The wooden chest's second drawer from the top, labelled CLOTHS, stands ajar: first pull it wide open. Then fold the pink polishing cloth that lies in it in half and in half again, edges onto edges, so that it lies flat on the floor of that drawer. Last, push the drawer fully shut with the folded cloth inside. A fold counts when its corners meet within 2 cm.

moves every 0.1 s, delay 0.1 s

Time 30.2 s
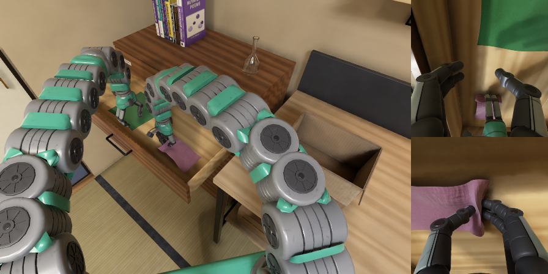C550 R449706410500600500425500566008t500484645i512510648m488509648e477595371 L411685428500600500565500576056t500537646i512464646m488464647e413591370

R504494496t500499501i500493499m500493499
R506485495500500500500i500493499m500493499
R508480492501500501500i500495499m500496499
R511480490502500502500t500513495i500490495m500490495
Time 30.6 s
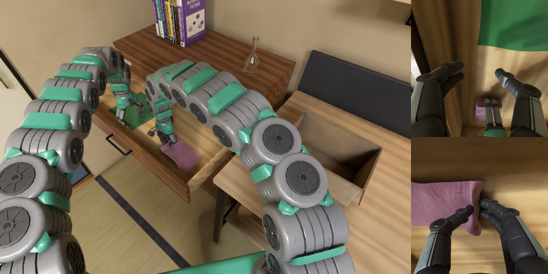C550 R451702408499600500425499566007t500481646i512505648m488505648e477591369 L411685428500600500565500576056t500537646i512464646m488464647e413591370

R514483488504500504500t500524489i500483490m500483490
R518487485505500506500t500531484i500477487m500477487
R519492483506500507500i500478487
R520495484506500507500t500528485
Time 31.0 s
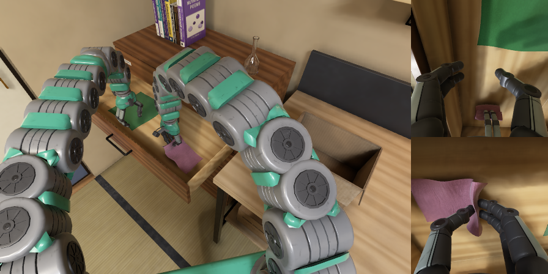C550 R457696403492599507426489566002t500485645i512504647m488504647e479579362 L411685428500600499565500576056t500537646i512464646m488464647e413591370

R520501483506500506500
R519505484506500506500m500477487
R518510484506500506500
R517513485506500506500
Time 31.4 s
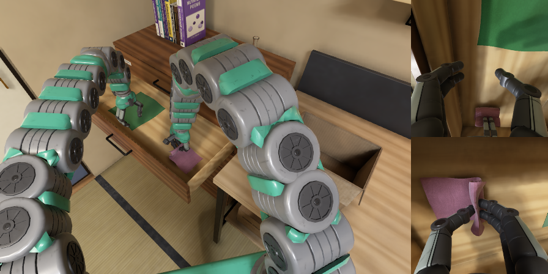C550 R465697396482597515427477564002t500485645i512504647m488505647e488573359 L411685428500600500565500576056t500537646i512464646m488464647e413591370

R514515486505500506500
R510515490505500505500
R506511494
hold
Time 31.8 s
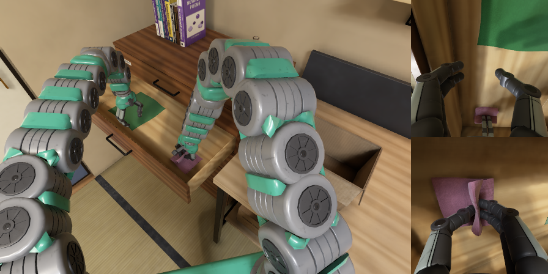C550 R470703391475594522430466562002t500485645i512504647m488505647e503577361 L411685428500600500565500576056t500537646i512464646m488464647e413591370

R500500500500500500500
hold
Rt500526486i500479488m500477487 L501500500
Rt500518491i500489493m500488492 L506501498
Rt500500498i500509498m500508498 L513502495499501499500
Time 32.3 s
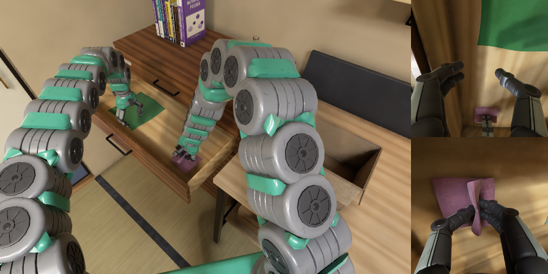C550 R471703391475594523430466562002t500485645i512504647m488505647e504578361 L411685428500600500565500576056t500537646i512464646m488464647e413591370

Rt500487501i500520500m500520499 L520503491498501499500
Rt500484502i500523500m500522500 L524504488498500498500
R502500499499500499500t500485501i500519500m500519500 L528504487497500498500
R503499497498500498500t500494500i500509500m500509500 L529505486497500498500
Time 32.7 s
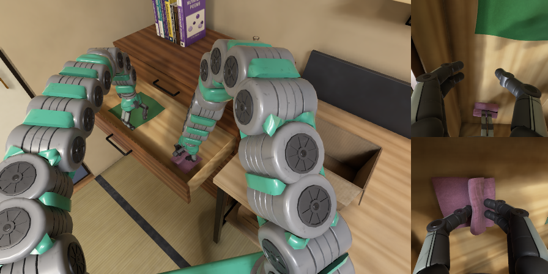C550 R471703391475594523430466562026t500477645i512520646m488520646e504578361 L418686425502600498566501575056t500537646i512464646m488464647e418589369

R503499497497500497500m500502500 L531506485497500497500
R503499497497500496500 L530505485497500497500e514499496
R504499498497500496500i500499500 L530503486497500498500
R504498497497500496500 L530504486497501498500
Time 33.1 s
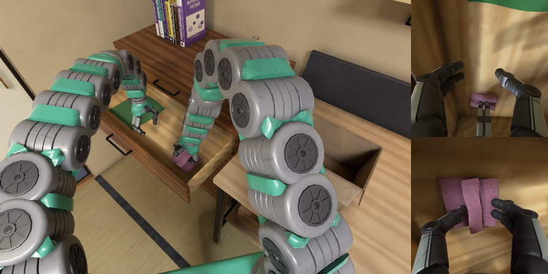C550 R472703389478596519428471563041t500470645i512529646m488529646e500576360 L431688419505600494566501575056t500537646i512464646m488464647e425587368

R505497496495500495500 L531504486496501497500
R507496494494500494500 L529505485496500497500
R508496493493500493500 L527505486497500498500
R508496493493500492500 L524504488497500498500
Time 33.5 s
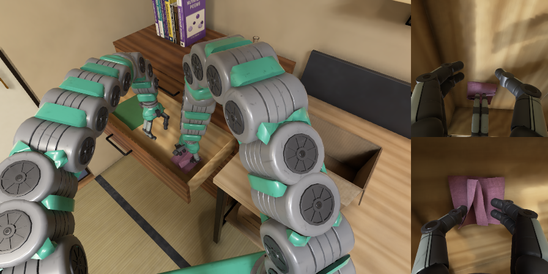C550 R474702388485598513427480565041t500470645i512528646m488528647e494574358 L444690412508599489566503575056t500537646i512464646m488464647e433587367

R508497493494500493500 L519503492498500498500
R506497495495500494500 L513502494
R503498498 L506501497
hold
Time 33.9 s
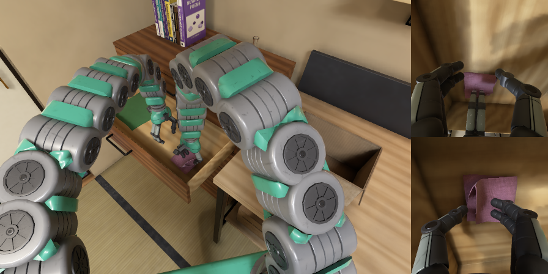C550 R478700385495600505425493566041t500470645i512528646m488528647e488573356 L452691408510599486567503574056t500537646i512464646m488464647e438586366

L500501500
hold
L500500500
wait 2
Re504499504
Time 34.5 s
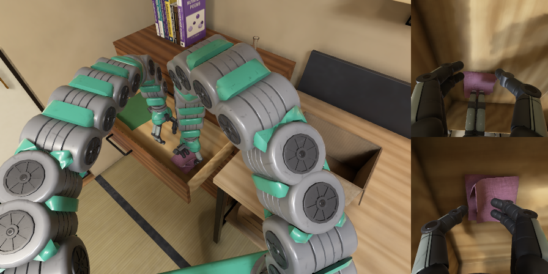C550 R478700385496600504425494566041t500470645i512528646m488528647e487573355 L452691408510598486567503574056t500537646i512464646m488464647e438586366

Re508498506
R500500499e509498506
Re508499505
Re508499505
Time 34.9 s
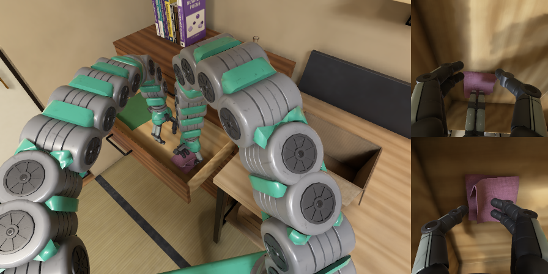C550 R478700384496600504425494566041t500470645i512528646m488528647e490573357 L452691408511598486567503574056t500537646i512464646m488464647e438586366

Re508500505
Re508500505
Re509500504
Re509501504
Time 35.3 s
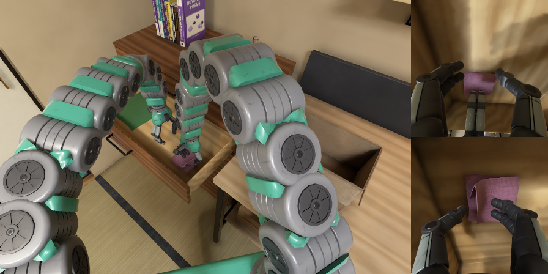C550 R478700384496600504425494566041t500470645i512528646m488528647e493573359 L452691408511598486567503574056t500537646i512464646m488464647e438586366

Re509501504
Re509501503
Re509502503
Re510502503
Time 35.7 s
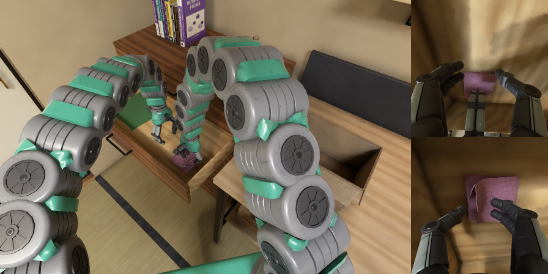C550 R478700384496600504425494566041t500470645i512528646m488528647e497573361 L452691408511598486567503575056t500537646i512464646m488464647e438586366

Re511503503
Re511504502
R499500499498500498500 L502501499499500499500
R496501497495500495500 L505503496
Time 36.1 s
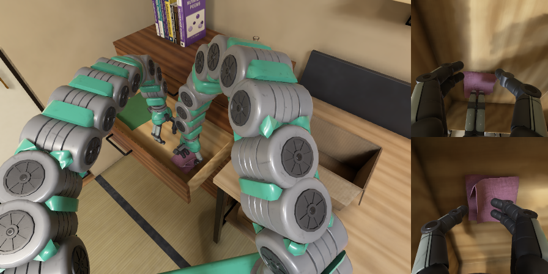C550 R478700384496600503425495566041t500470645i512528646m488528647e502574361 L452691408511598486567503574056t500537646i512464646m488464647e438586366

R493503495492500491500 L508505493498500499500
R491503494490500488500 L511506490497500498500
R491503493489500487500e465517500 L513507488497500498500
R493503493490500488500e469519498 L515508487497501497500
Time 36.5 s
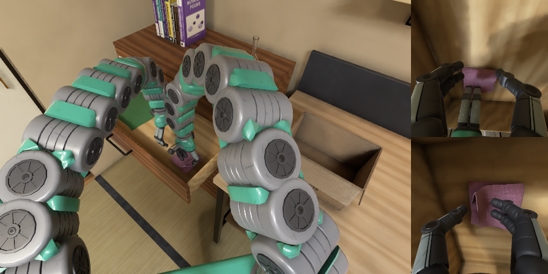C550 R476701382509599491426513566040t500470645i512528646m488528647e494577362 L456694405513598483567504574056t500537646i512464646m488464647e439587366

R498503492493500491500e479515497 L515509487497501497500
R502503491e492508496 L513509489497500498500
R505503491499500498500e502502497 L511508491497500498500
R507503490e505498500 L507507494
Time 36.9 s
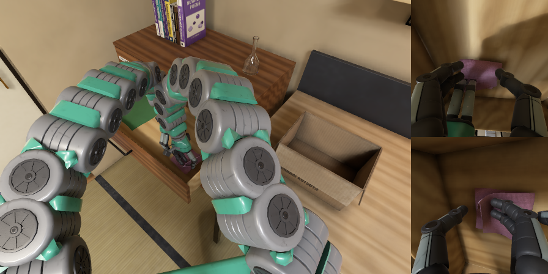C550 R475702378519597483428526564040t500470645i512528646m488528647e486583362 L462697400516596479567505574056t500537646i512464646m488464647e442589366

R509501491 L504507496
R509498492 L504507498
R508493496 L503508498
R506485503501500501500 L502508498
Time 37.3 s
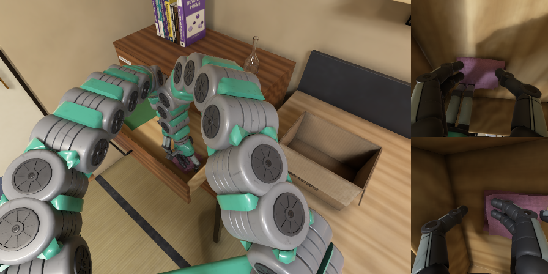C550 R479702374520597483428526564040t500470645i512528646m488528647e488582361 L464700398517596478567505574056t500537646i512464646m488464647e443591366

R506484513503500503500 L501508499
R509491523505500506500 L502508499
R511499527506500507500 L502507499
R511502525506500507500 L501507499
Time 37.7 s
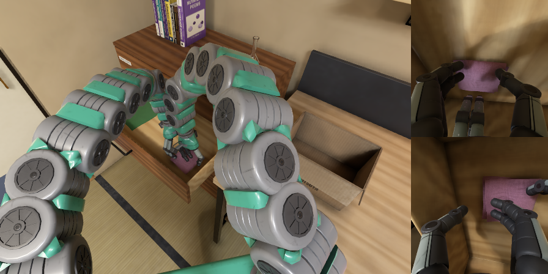C550 R482697381514598488426518565040t500470645i512528646m488528647e495577362 L465704397517596478567505574056t500537646i512464646m488464647e444594367

R508505517504500505500 L500505499
R504511509
R500515503501500501500
R500516501
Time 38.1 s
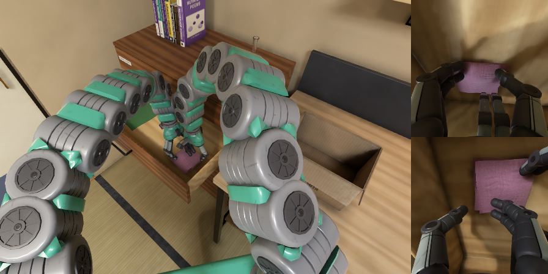C550 R484700388508599492426511566040t500470645i512528646m488528647e502578365 L465705397517596479568504574056t500537646i512464646m488464647e444595367

R500512500
hold
R501501499 Lt500501500
R503500496
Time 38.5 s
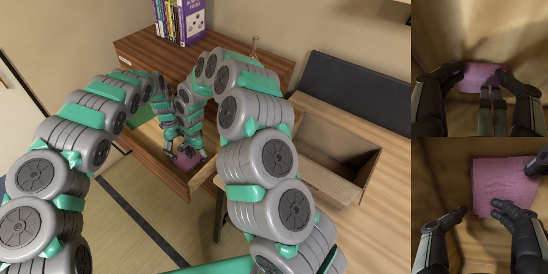C550 R484704388508599493426511566040t500470645i512528646m488528647e501582366 L465705397518596479568504574056t500537646i512464646m488464647e444595367

R504500494
R505500493
R504497495 L500499499
R502489498 L500491499
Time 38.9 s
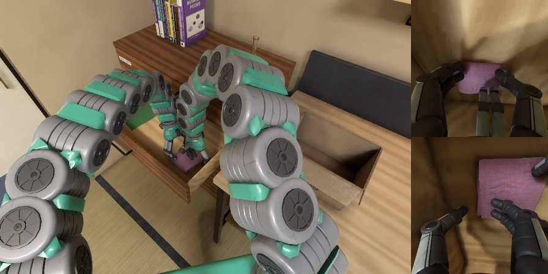C550 R486704385508599493426510566040t500470645i512528646m488528647e503581365 L465705397517596479568504574056t500537645i512464646m488464647e444595367

R500482501 L500484500
R499480503501500501500 L498479502500500501500
R497477507502500502500 L495475504502500502500t500499500
R494471512504500504500 L490469508504500504500
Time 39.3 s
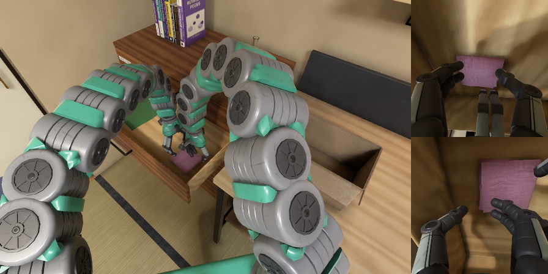C550 R486697386507600494426509566040t500470645i512528646m488528647e505576364 L464698398516596479567505574057t500538646i512464646m488464647e444590366

R493470514504500505500 L488469510505500504500
R494476512503500504500 L490474509504499504500
R496485508502500503500 L494484505502499503500
R498493504 L497493502
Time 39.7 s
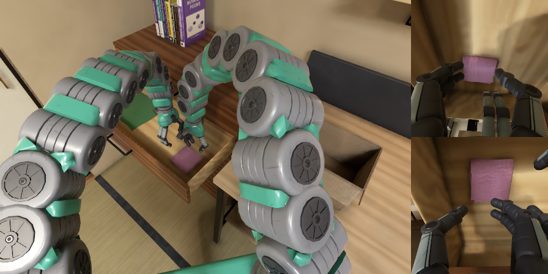C550 R483686391501600499425501566040t500470645i512528646m488528647e509568362 L460686401511598485566503575056t500537646i512464646m488464647e445579362

R500498501
hold
hold
R499488499 L489493501502500501500t500495500i500505500m500505500
R497476497 L476485503504500503500
